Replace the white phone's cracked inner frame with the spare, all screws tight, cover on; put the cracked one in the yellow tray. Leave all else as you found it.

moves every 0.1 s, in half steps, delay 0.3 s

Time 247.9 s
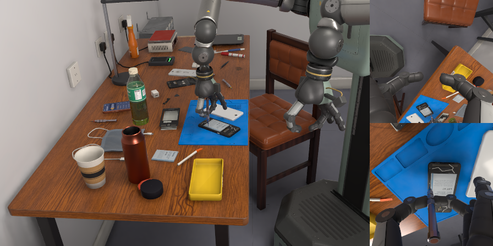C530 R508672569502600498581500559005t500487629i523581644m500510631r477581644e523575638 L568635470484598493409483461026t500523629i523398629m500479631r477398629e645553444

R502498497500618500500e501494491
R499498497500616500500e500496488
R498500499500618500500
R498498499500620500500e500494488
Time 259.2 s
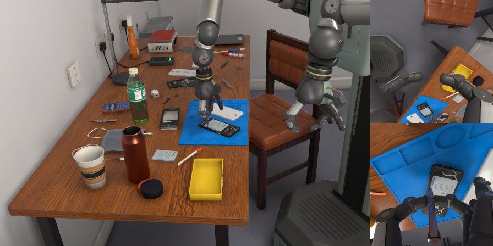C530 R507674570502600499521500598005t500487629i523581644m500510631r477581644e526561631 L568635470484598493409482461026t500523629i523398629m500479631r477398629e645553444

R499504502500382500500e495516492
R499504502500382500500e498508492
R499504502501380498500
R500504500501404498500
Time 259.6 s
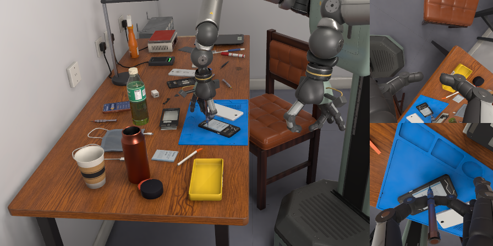C530 R507674570502600502439500579005t500487629i523581644m500510631r477581644e525563630 L568635470484598493409483461026t500523629i523398629m500479631r477398629e645553444

R502504501500454500500
hold
hold
R501494503
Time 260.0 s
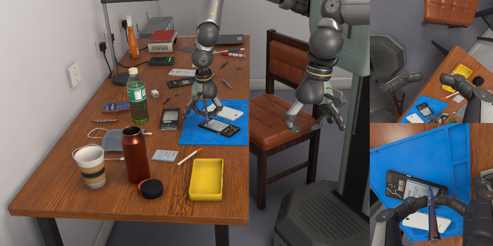C530 R506674570500600503404499527005t500487629i523581644m500510631r477581644e526561628 L568635470484598493409482461026t500523629i523398629m500479631r477398629e645553444

R501486503499508497500
R501488503498550499500
R505494503500594500500e489532519
R507498504502612501500e485546521
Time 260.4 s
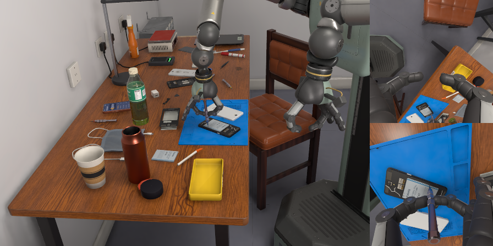C530 R506672570501600503404500528005t500487629i523581644m500510631r477581644e526561629 L568635470484598493409483461026t500523629i523398629m500479631r477398629e645553444

R505500503502616501500e488540521
R505500503500620500500
R506498501500620500500e496520514
R506498501500620500500
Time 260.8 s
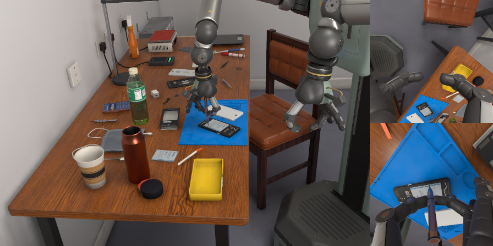C530 R507672570502600501451500587005t500487629i523581644m500510631r477581644e524568634 L568635470484598493409482461026t500523629i523398629m500479631r477398629e645553444

R505498499500618500500e497518510
R504500498500618500500
R504500498502618501500
R502498497502620501500
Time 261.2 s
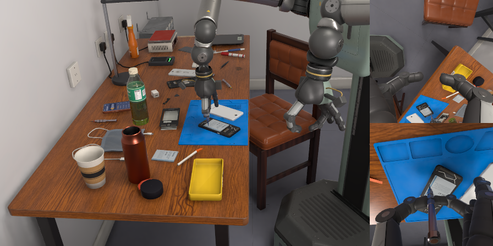C530 R508672570503600498548500588005t500487629i523581644m500510631r477581644e523572637 L568635470484598493409482461026t500523629i523398629m500479631r477398629e645553444

R501498498500620500500e498512499
R501498498500620500500e500496496
R501498498500618500500e501492491
R499500497500616500500e500498493
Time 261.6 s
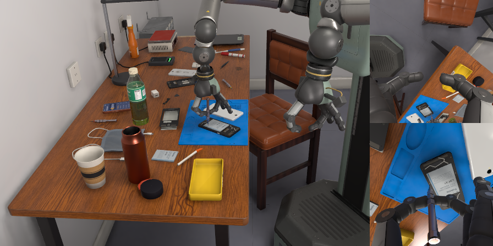C530 R508672569500600497599500517005t500487629i523581644m500510631r477581644e523576639 L568635470484598493409483461026t500523629i523398629m500479631r477398629e645553444

R499498497500618500500e500496488
R498498499500620500500e500496488
R497498501500618500500e501490487
R497498501502618501500e499498486
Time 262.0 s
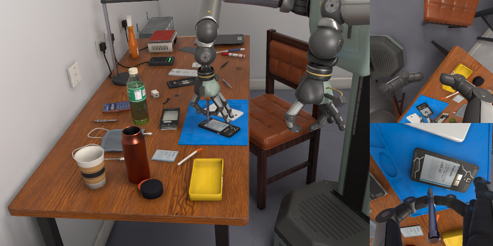C530 R507672568498600498576500435005t500487629i523581644m500510631r477581644e523575638 L568635470484598493409483461026t500523629i523398629m500479631r477398629e645553444

R497498501502620501500e500492484
R498500503500620500500
R497498505500618500500e501496491
R499500506500618500500e501496491
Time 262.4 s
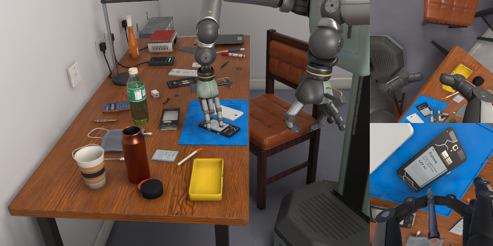C530 R506672568497600500496500400005t500487629i523581644m500510631r477581644e523573635 L568635470484598493409482461026t500523629i523398629m500479631r477398629e645553444

R500496504499618502500e502492489
R500498504500618500500e500500493
R500498504500610500500
R502500504500570500500
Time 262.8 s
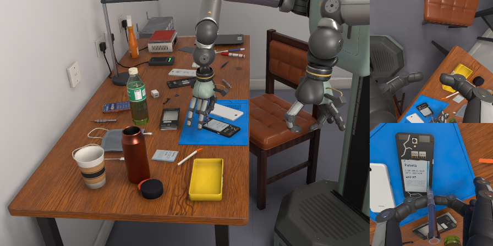C530 R506672569498600502427500431005t500487629i523581644m500510631r477581644e523572634 L568635470484598493409483461026t500523629i523398629m500479631r477398629e645553444

R502500504500526500500
hold
hold
R502506501
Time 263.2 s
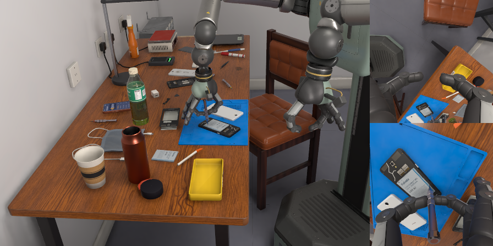C530 R506672569500600503402500478005t500487629i523581644m500510631r477581644e523574634 L568635470484598493409483461026t500523629i523398629m500479631r477398629e645553444

R502514501
R502512501
R502502501500492500500e501496491
R502502501500450500500e502486492
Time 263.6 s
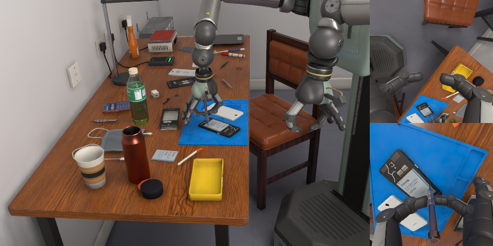C530 R506674569499600503403500478005t500487629i523581644m500510631r477581644e522575634 L568635470484598493409482461026t500523629i523398629m500479631r477398629e645553444

R501502498500406500500
R503502499500386500500
R503502499500380500500e504480493
R503502499498380499500
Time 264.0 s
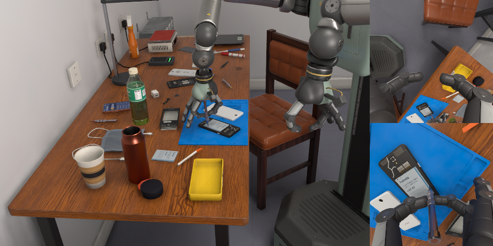C530 R506674569499600503416500445005t500487629i523581644m500510631r477581644e523573633 L568635470484598493409482461026t500523629i523398629m500479631r477398629e645553444

R504502500498380499500e506476494
R506502501500380500500
R506502501500380500500
R506502501498378499500e508478495
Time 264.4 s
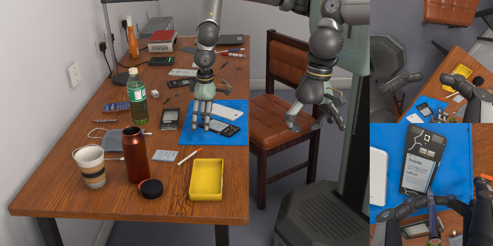C530 R507673568497600500501500400005t500487629i523581644m500510631r477581644e524568632 L568635470484598493409482461026t500523629i523398629m500479631r477398629e645553444

R505502503498380499500
R506502506500382500500e508476491
R506502506500382500500e502492497
R504502505498386499500
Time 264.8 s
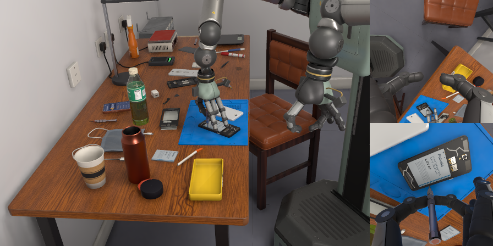C530 R507673568498600498571500429005t500487629i523581644m500510631r477581644e526563632 L568635470484598493409483461026t500523629i523398629m500479631r477398629e645553444

R503502507498386499500e501498498
R503502507500386500500e499502497
R501502505500388500500
R501502505498388499500e499504495
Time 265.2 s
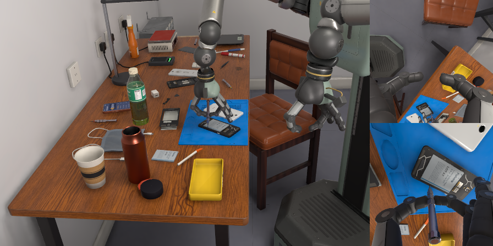C530 R508673569500600497598500519005t500487629i523581644m500510631r477581644e526560631 L568635470484598493409482461026t500523629i523398629m500479631r477398629e645553444

R500502507500386500500e496514500
R499502506500384500500e495514497
R498502503500384500500e496510491
R498502503500388500500e495512492
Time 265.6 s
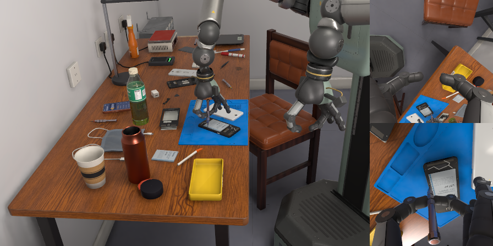C530 R508673570502600498561500580005t500487629i523581644m500510631r477581644e526561631 L568635470484598493409482461026t500523629i523398629m500479631r477398629e645553444

R498502503501386498500e496510491
R498502503501386498500e496512491
R499502502500384500500e496516495
R499502502498382499500
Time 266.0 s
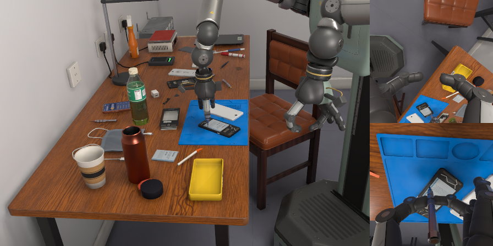C530 R507673570503600501479500598005t500487629i523581644m500510631r477581644e526562630 L568635470484598493409482461026t500523629i523398629m500479631r477398629e645553444

R497502501498380499500
R500502500500404500500
R502502501500450500500
hold
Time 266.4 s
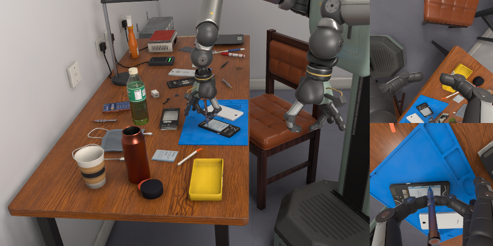C530 R506673570501600502411500546005t500487629i523581644m500510631r477581644e526561629 L568635470484598493409482461026t500523629i523398629m500479631r477398629e645553444

R501502503500500500500
hold
R501498503
R501490503
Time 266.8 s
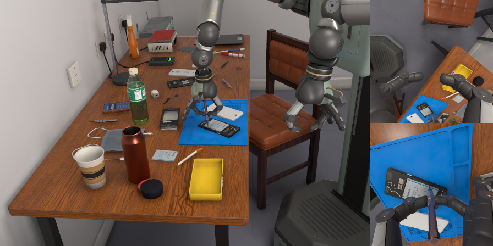C530 R506673570501600503403500525005t500487629i523581644m500510631r477581644e527560628 L568635470484598493409482461026t500523629i523398629m500479631r477398629e645553444

R501486503500524500500
R503490502500570500500e490526517
R504496505500604500500e485542526
R504498505500616500500
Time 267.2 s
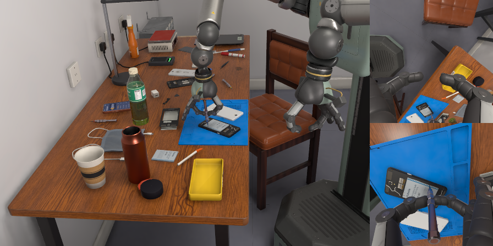C530 R506672570501600503408500539005t500487629i523581644m500510631r477581644e527560628 L568635470484598493409483461026t500523629i523398629m500479631r477398629e645553444

R505498503500618500500
R506500501500618500500
R507500500502620501500
R505498499502620501500e497514505
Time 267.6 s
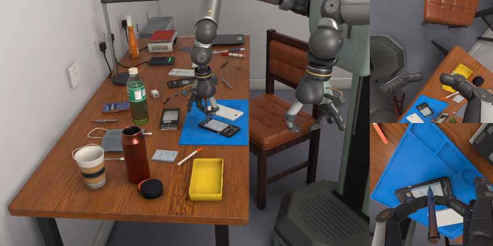C530 R507672570503600501459500591005t500487629i523581644m500510631r477581644e524567634 L568635470484598493409483461026t500523629i523398629m500479631r477398629e645553444

R505498499500618500500
R504498498500616500500
R504500498500618500500e496520507
R502500497500620500500
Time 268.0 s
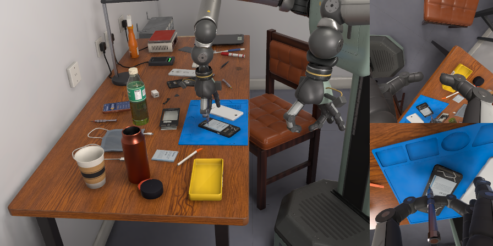C530 R508672570502600499546500589005t500487629i523581644m500510631r477581644e523572637 L568635470484598493409483461026t500523629i523398629m500479631r477398629e645553444

R502498497500618500500e497516501
R501498498502620501500e498508499
R499498497500620500500e501492491
R499500497500618500500
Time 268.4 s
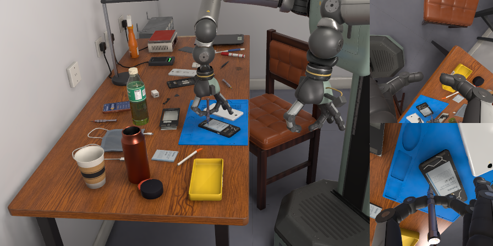C530 R508672569501600497598500520005t500487629i523581644m500510631r477581644e523576639 L568635470484598493409483461026t500523629i523398629m500479631r477398629e645553444

R498498499500618500500e500496488
R497498501500618500500e501492487
R497498501500618500500e502486485
R499498502500620500500
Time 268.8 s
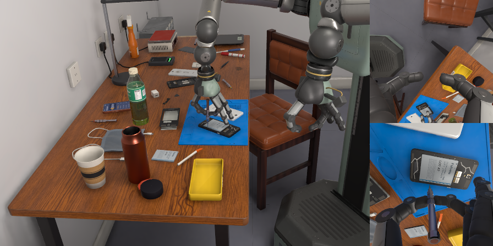C530 R507672568498600498577500436005t500487629i523581644m500510631r477581644e523575638 L568635470484598493409482461026t500523629i523398629m500479631r477398629e645553444

R497498501500620500500e500494484
R497500505500620500500e500494484
R497498505502618501500e501492487
R500498504500618500500e500498488
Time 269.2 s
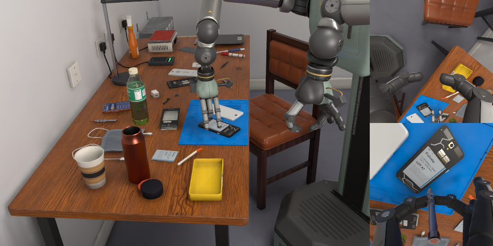C530 R507672568497600500499500400005t500487629i523581644m500510631r477581644e523573635 L568635470484598493409482461026t500523629i523398629m500479631r477398629e645553444

R500496504500618500500
R501498505500620500500e497518498
R501500505500598500500e499506497
R501498503500548500500
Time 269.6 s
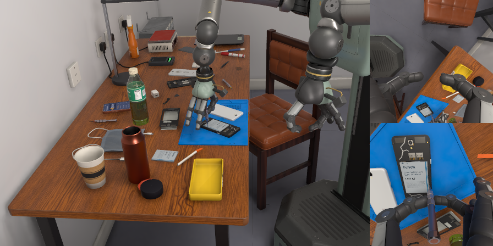C530 R506671569498600502422500438005t500487629i523581644m500510631r477581644e523573634 L568635470484598493409482461026t500523629i523398629m500479631r477398629e645553444

hold
hold
R503508502500500500500
R503516502
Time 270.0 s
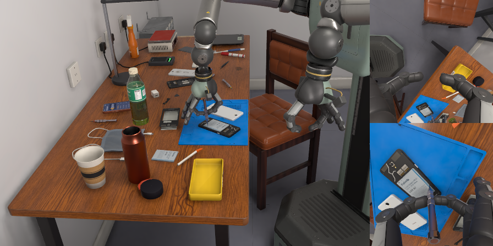C530 R506672569500600503403500477005t500487629i523581644m500510631r477581644e523574634 L568635470484598493409482461026t500523629i523398629m500479631r477398629e645553444

R501512503
R499502502499492502500
R502502501499450502500
R501502498500406500500e502486492
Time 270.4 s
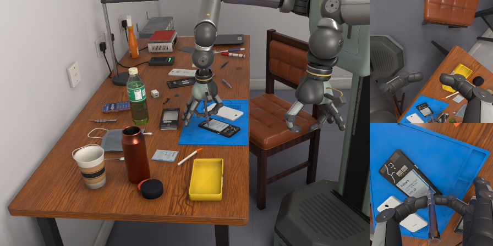C530 R506673569500600503403500478005t500487629i523581644m500510631r477581644e522575634 L568635470484598493409482461026t500523629i523398629m500479631r477398629e645553444

R502502497500384500500
R503502499500382500500e504480493
R504502500500380500500
R504502500500378500500e506476494
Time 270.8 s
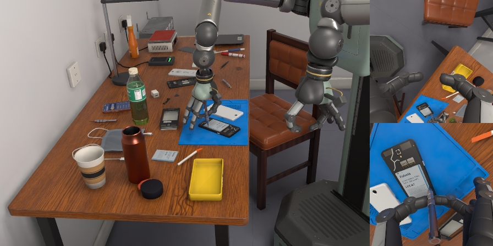C530 R506673568498600502439500421005t500487629i523581644m500510631r477581644e523572633 L568635470484598493409482461026t500523629i523398629m500479631r477398629e645553444

R504502500498378499500
R506502501498380499500e507476492
R505502503500382500500
R505502503500380500500
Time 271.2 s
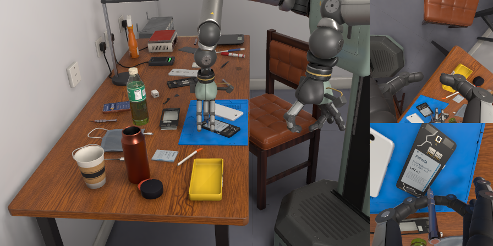C530 R507673568497600500513500401005t500487629i523581644m500510631r477581644e524567632 L568635470484598493409482461026t500523629i523398629m500479631r477398629e645553444

R505502503498382499500e507478492
R504502505498384499500e505486496
R504502505498386499500e501498498
R503502507500386500500
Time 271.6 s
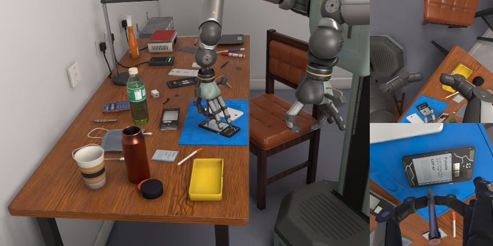C530 R508673568498600498585500447005t500487629i523581644m500510631r477581644e526561631 L568635470484598493409482461026t500523629i523398629m500479631r477398629e645553444

R503502507500386500500e501494494
R501502505498386499500e498506499
R500502507498386499500e496512502
R500502507500386500500e497510498
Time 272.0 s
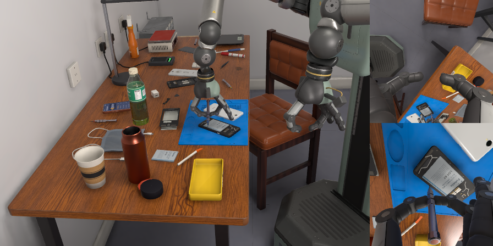C530 R508673569500600498596500529005t500487629i523581644m500510631r477581644e527560631 L568635470484598493409482461026t500523629i523398629m500479631r477398629e645553444

R500502504500386500500e497508493
R498502503500386500500e496512495
R498502503498386499500e496512495
R498502503498386499500e496512495
